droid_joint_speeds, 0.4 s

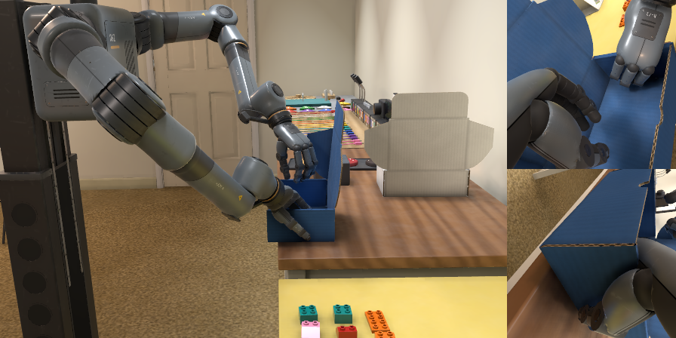R joints 48 56 -93 96 -20 -12 36, 543 -84 801, 62 -5 -78, 5 100 -3, 4, tips 15 34 123, 24 55 122, 6 56 123, -13 55 120. L joints 85 62 -118 115 25 -19 71, 519 71 898, 1 -1 -100, -69 73 -2, 26, tips 17 -25 123, 25 -68 124, 6 -68 124, -14 -68 121. Torso joints 707. Base. Camera 512 -1220 1247, -7 97 -25, 100 6 -4

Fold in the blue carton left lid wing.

[-0.01, 0.00, 0.01, -0.01, 0.00, 0.01, 0.00, 1.00, 0.000, 0.000, 0.000, 0.000, 0.000, 0.000, 0.000, 0.000, 0.000, 0.000, 0.000, 0.000, 0.08, -0.12, -0.04, -0.07, 0.12, 0.00, -0.05, 0.73, 0.000, 0.000, 0.000, 0.000, 0.000, 0.000, 0.000, 0.000, 0.000, 0.000, 0.000, 0.000, 0.000, 0.000, 0.000, 0.000]
